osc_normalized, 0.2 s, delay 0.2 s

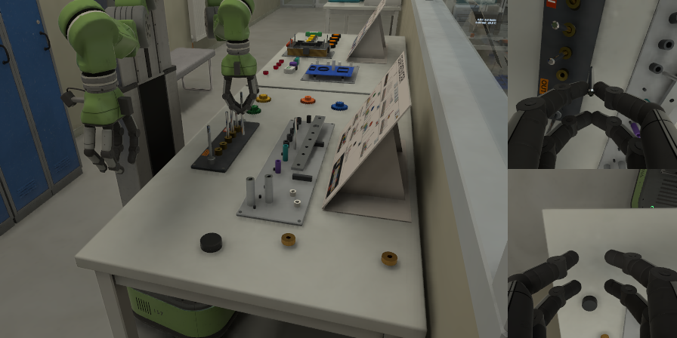R 274 -516 166, 0 0 -100, -20 98 0, 26, tips 18 -21 147, 18 21 147, -18 21 147, -18 -21 147. L 322 -92 138, 1 1 -100, 93 37 1, 3, tips 18 8 147, 18 -11 146, -18 -6 146, -18 5 146. Base. Camera 848 -1028 544, -41 77 -49, 89 45 -3

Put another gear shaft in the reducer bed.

[0.000, 0.000, 0.000, 0.000, 0.000, 0.000, 0.59, 0.000, 0.000, 0.000, 0.000, 0.000, 0.000, 0.000, 0.000, 0.000, 0.000, 0.000, 0.000, -0.080, -0.065, -0.014, 0.000, 0.000, 0.000, 1.00, 0.000, 0.000, 0.000, 0.000, 0.000, 0.000, 0.000, 0.000, 0.000, 0.000, 0.000, 0.000, 0.000, 0.000, 0.000]
